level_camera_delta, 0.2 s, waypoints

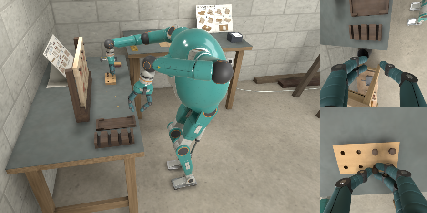R -358 892 1737, 1 100 2, -20 -2 98, 3, tips 0 -10 144, 12 12 146, -12 7 145. L -99 682 967, -27 96 -6, 95 28 16, 27, tips 0 23 146, 12 -22 147, -12 -22 147. Base. Camera 1703, 1 57 82, 100 -1 0

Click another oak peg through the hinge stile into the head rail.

R495469447497492526497t500505497i500492497m500498499 L500500499500500500501t500501500i500500500m500500500 B500500500
